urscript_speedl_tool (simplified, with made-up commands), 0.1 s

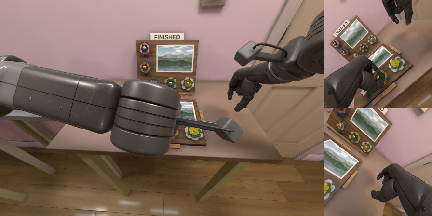R 218 233 274, 0 100 0, 2 0 100, 23, tips 15 21 125, 15 73 126, 7 44 74, -10 40 66, -22 39 59. L 23 283 211, 2 99 10, -23 10 -97, 12, tips 15 -28 124, 16 -66 125, 6 -43 71, -10 -41 62, -22 -40 57. Base. Head 3 26. Camera 1171, -1 68 73, 100 2 0

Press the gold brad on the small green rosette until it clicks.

right: speedl(in_tool([0.000, 0.000, 0.000, 0.00, 0.00, 0.00]), a=5)
right: rq_move(194)
right: set_thumb([0.000, 0.000, 0.000])
right: set_index([0.000, 0.000, 0.000])
right: set_middle([0.000, 0.000, 0.000])
right: set_ring([0.000, 0.000, 0.000])
right: set_little([0.000, 0.000, 0.000])
left: speedl(in_tool([0.004, -0.001, 0.004, 0.00, 0.00, 0.04]), a=5)
left: rq_move(229)
left: set_thumb([0.000, 0.000, 0.000])
left: set_index([0.000, 0.000, 0.000])
left: set_middle([0.000, 0.000, 0.000])
left: set_ring([0.000, 0.000, 0.000])
left: set_little([0.000, 0.000, 0.000])
set_base([0.000, 0.000, 0.00])
set_head([0.00, 0.00])
